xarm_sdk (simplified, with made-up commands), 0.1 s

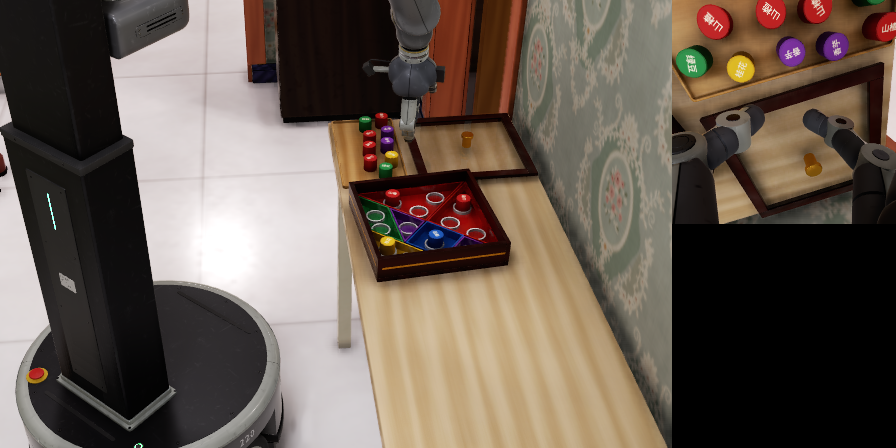R 521 -341 773, 13 7 -99, 89 44 15, 35, tips 0 -30 176, 30 123 159, 0 28 178, -30 120 161. Base. Camera -956 -1279 1814, 63 49 -60, 61 -79 0
arm.set_servo_cartesian([521.0, -341.4, 772.9, 171.5, -0.1, 116.4])
arm.set_gripper_position(197)
arm.move_thumb(0.0, -30.5, 176.0)
arm.move_index(30.3, 123.0, 158.5)
arm.move_middle(0.0, 28.2, 178.2)
arm.move_ring(-30.3, 120.3, 160.9)
base.move(0.0, 0.0, 0.0)

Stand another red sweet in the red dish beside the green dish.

arm.set_servo_cartesian([548.1, -291.7, 773.7, 171.5, -0.1, 115.9])
arm.set_gripper_position(199)
arm.move_thumb(0.0, -30.6, 176.0)
arm.move_index(30.3, 125.5, 156.1)
arm.move_middle(0.0, 27.6, 178.2)
arm.move_ring(-30.3, 125.0, 156.4)
